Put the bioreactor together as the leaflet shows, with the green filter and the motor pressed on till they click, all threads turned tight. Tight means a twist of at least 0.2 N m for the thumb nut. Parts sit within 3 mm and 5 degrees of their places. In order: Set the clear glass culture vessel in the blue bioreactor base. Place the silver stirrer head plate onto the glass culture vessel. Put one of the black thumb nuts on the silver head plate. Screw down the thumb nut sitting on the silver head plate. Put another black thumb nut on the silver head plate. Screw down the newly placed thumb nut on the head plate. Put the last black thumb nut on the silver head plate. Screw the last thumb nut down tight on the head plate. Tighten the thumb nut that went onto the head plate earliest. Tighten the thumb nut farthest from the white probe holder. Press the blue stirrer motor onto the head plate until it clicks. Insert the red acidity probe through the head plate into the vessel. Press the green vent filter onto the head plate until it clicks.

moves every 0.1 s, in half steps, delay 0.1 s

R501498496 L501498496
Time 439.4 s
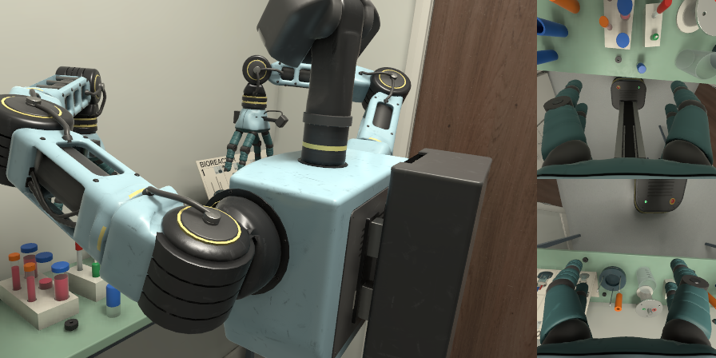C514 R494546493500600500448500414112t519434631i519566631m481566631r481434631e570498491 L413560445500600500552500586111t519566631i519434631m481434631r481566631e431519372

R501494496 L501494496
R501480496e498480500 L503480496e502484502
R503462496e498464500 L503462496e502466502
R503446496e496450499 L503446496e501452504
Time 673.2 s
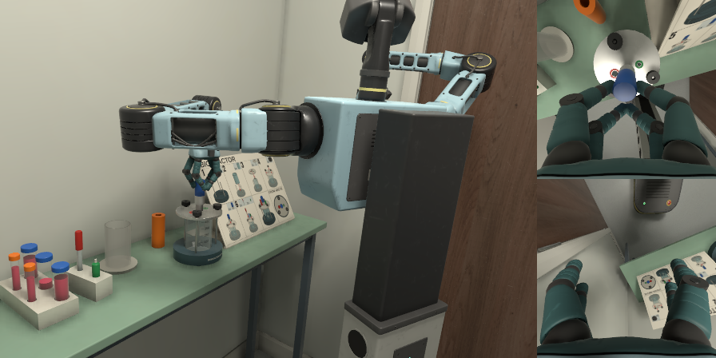C514 R585529592500600500414500449112t519434631i519566631m481566631r481434631e652480554 L460574535500600500581500559021t519517630i519479631m481496631r481504631e439525461

L500512498
L502512498i500551455
L502512498
L502512498
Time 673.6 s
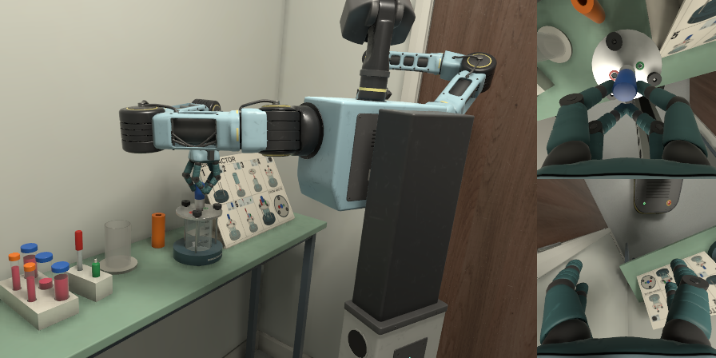C514 R585529592500600500414500449112t519434631i519566631m481566631r481434631e652480554 L460576535500600500581500559021t519517630i519479631m481496631r481504631e439526461

L500512498
L500512498
hold
hold
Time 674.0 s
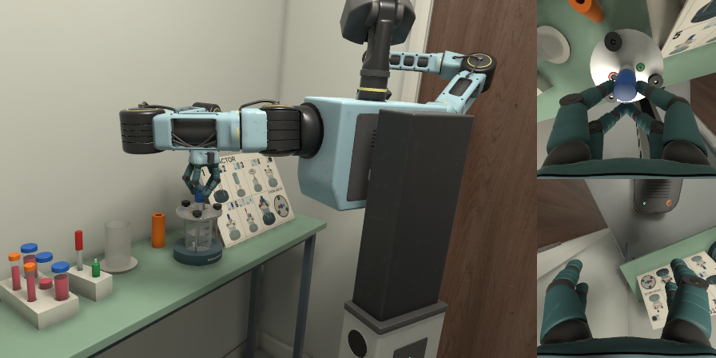C514 R585529592500600500414500449112t519434631i519566631m481566631r481434631e652480554 L460579535500600500581500559021t519517630i519479631m481496631r481504631e439526461

hold
L501504496
L501508496
L501510496
L500512498
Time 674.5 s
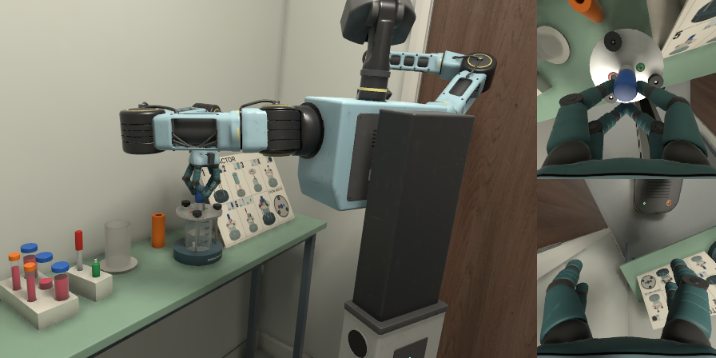C514 R585529592500600500414500449112t519434631i519566631m481566631r481434631e652480554 L460579535500600500581500559021t519518630i519480630m481496631r481504631e439526461

L500516498
L500518498
L499522496
L499524496t500464477i500548461
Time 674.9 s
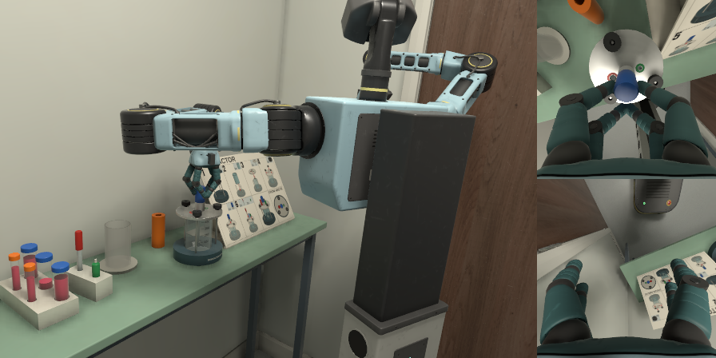C514 R585529592500600500414500449112t519434631i519566631m481566631r481434631e652480555 L460579535499600501581500559021t519519630i519481630m481496631r481504631e439527461

L499526496
L499528496
L499528496
hold
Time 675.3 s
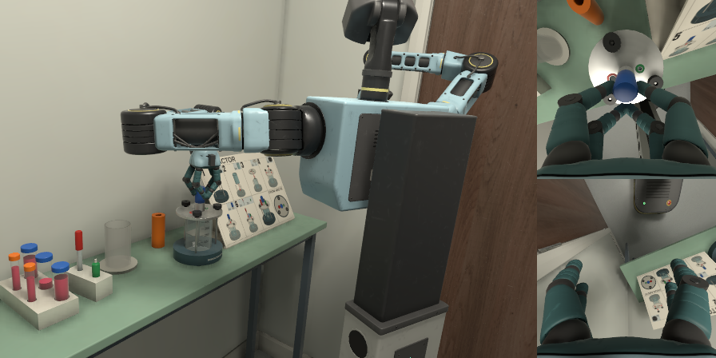C514 R585529592500600500414500449112t519434631i519566631m481566631r481434631e651480555 L460580535499600502581500559021t519517629i519480629m481496631r481504631e439527461

Lt500466480
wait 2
L497518496
L497510494
L497506494
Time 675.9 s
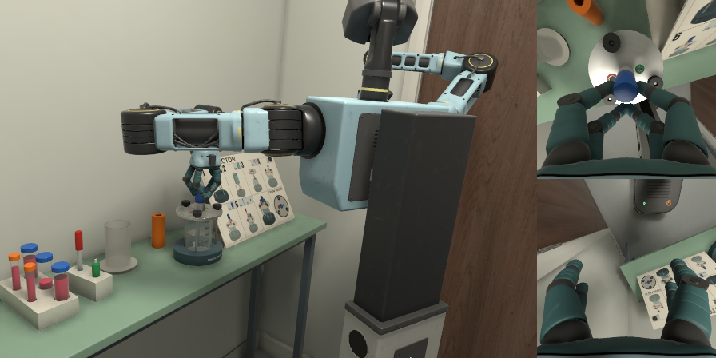C514 R585529592500600500414500449112t519434631i519566631m481566631r481434631e651480555 L460580535498600502581500559021t519517629i519480629m481496631r481504631e439527461

L499502494t500473486i500541475m500539467r500461467
Lt500490497i500516495m500516492r500484492
Lt500501500i500499500m500499500r500501500
Lt500503500i500497500m500497500r500503500
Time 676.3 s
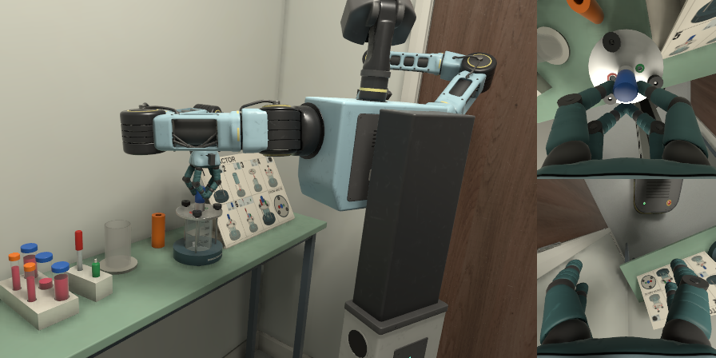C514 R585529592500600500414500449112t519434631i519566631m481566631r481434631e652480555 L460580535500600501581500558022t519518629i519479630m481495631r481505631e439527461

L499504496t500504500i500495500m500495499r500504499
Lt500511501i500487501m500480500r500520500
Lt500513501i500491501m500480500r500520500
Lt500508501i500497501
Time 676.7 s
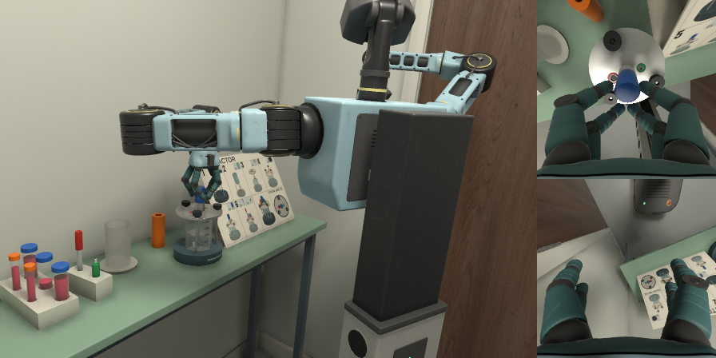C514 R585529592500600500414500449112t519434631i519566631m481566631r481434631e652480554 L460580535500600500581500559035t519525630i519473630m481487631r481512631e439527461

Lt500499501i500503501
Lt500495501
Lt500496500
Li500501500
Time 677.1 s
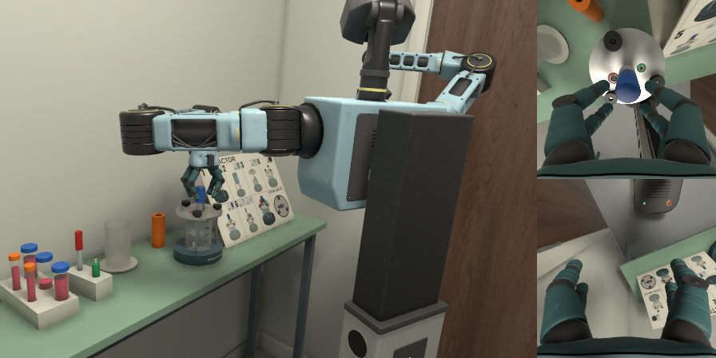C514 R585529592500600500414500449112t519434631i519566631m481566631r481434631e652480554 L460580535500600500581500559043t519530631i519471631m481472631r481527631e439527461

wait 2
L500484498
L500464498t500495500i500505500m500505500r500495500
L501440496
L499424494t500499500i500502500m500501500r500499500
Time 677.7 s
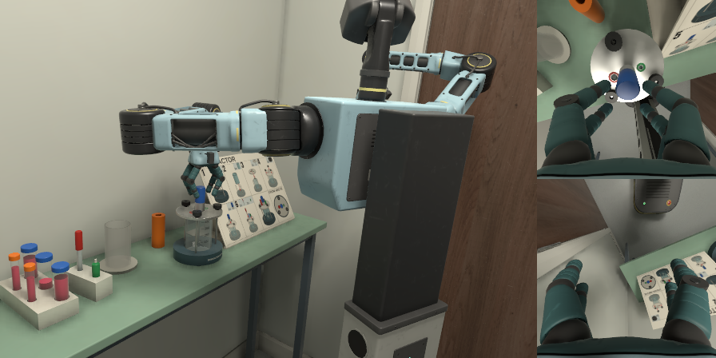C514 R585529592500600500414500449112t519434631i519566631m481566631r481434631e652480554 L459577535500600500581500559038t519527631i519473631m481473631r481527631e439526461

L491426489t500491498i500515496m500514496r500486496e498472498
L481440479500502500500t500499500i500502500m500501500r500499500
L464460465t500492498i500513496m500513496r500487496
L448476451500506500500t500503501i500495501m500495501r500505501
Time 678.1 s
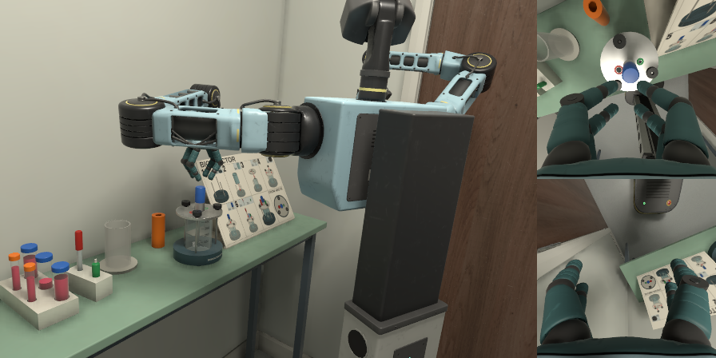C514 R585529592500600500414500449112t519434631i519566631m481566631r481434631e652480554 L458565533500600500581500558021t519520630i519482630m481482630r481518630e439522459

L426488432498510500500
L410496417498514500500i500492502m500493502r500507502
L401500408500516502500
L398500406500518502500
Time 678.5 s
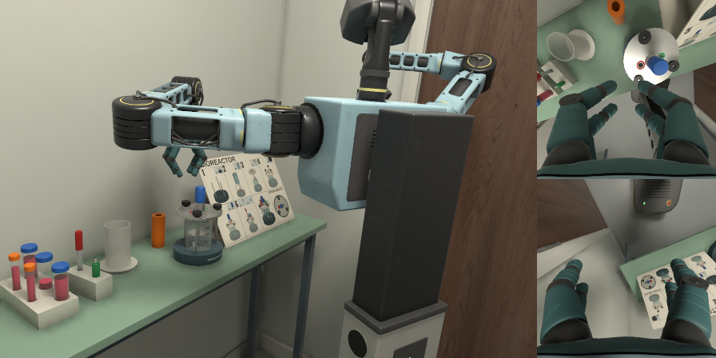C514 R585529592500600500414500449112t519434631i519566631m481566631r481434631e652480554 L446562522501600500584499554027t519522631i519479631m481478630r481522630e440521447

L396498403500520502500
L394498403498520502500
L394500403498520502500
L394500403500520502500
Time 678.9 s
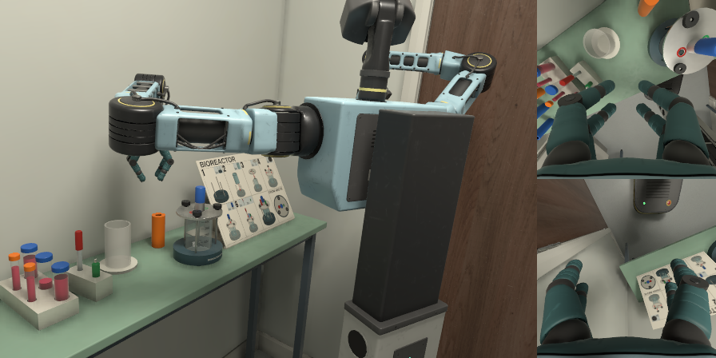C514 R585529592500600500414500449112t519434631i519566631m481566631r481434631e652480555 L427562505500600500590499543029t519523631i519477631m481477631r481522631e445520431

L396500403500520502500
L398500406500518502500
L410502415498514502500
L425506429498510502500
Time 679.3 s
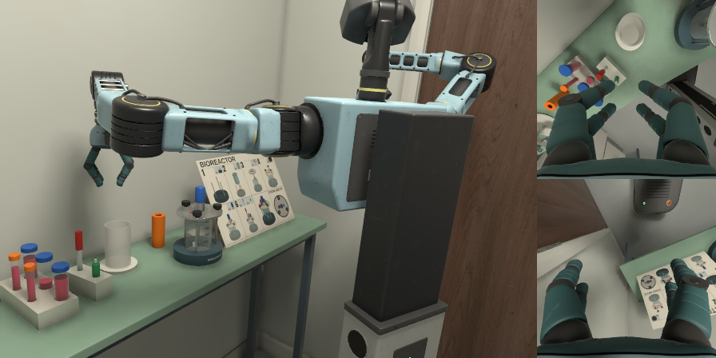C514 R585529592500600500414500449112t519434631i519566631m481566631r481434631e652480555 L408562487501600501595499532029t519523631i519477631m481477631r481522631e449519424

L444520448
L460534464
L479558479500502502500
L489576488
